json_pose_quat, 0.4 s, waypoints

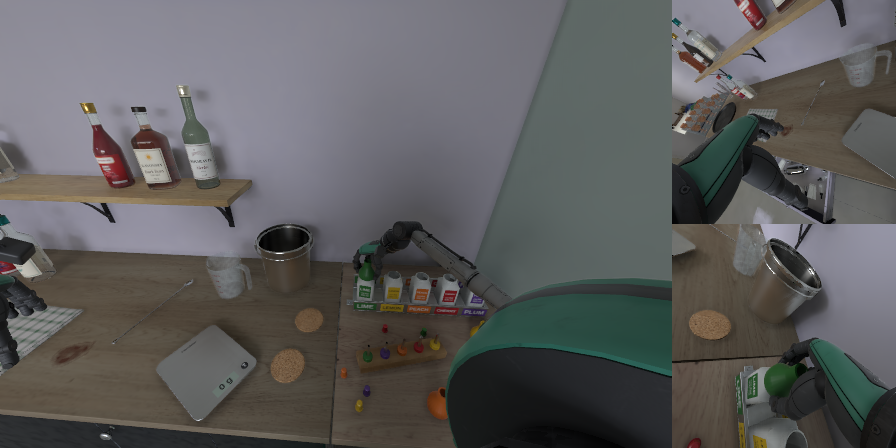R 504 -489 141, -1 0 -100, 98 21 -1, 45, tips 15 18 124, 24 78 125, 6 77 125, -10 41 61, -21 39 55. L 571 207 322, 0 0 -100, -100 0 0, 96, tips 15 12 123, 21 -106 124, 4 -106 125, -13 -107 122, -28 -104 102. Base. Head -36 29. Camera 75 -53 656, 71 -51 -48, -58 -81 0
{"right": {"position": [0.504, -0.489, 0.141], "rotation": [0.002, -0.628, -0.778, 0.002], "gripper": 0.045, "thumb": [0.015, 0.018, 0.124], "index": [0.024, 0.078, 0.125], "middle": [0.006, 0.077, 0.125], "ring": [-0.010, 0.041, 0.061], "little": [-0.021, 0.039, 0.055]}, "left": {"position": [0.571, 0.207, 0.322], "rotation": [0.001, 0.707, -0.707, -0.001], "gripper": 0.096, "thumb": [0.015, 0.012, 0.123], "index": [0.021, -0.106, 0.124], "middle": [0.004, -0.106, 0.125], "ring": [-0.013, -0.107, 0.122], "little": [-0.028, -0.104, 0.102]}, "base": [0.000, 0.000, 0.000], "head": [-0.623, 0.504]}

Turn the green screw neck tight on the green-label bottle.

{"right": {"position": [0.505, -0.487, 0.139], "rotation": [0.001, -0.899, -0.437, 0.004], "gripper": 0.030, "thumb": [0.016, 0.037, 0.120], "index": [0.023, 0.066, 0.123], "middle": [0.006, 0.066, 0.122], "ring": [-0.010, 0.041, 0.058], "little": [-0.021, 0.040, 0.053]}, "left": {"position": [0.571, 0.207, 0.321]}}
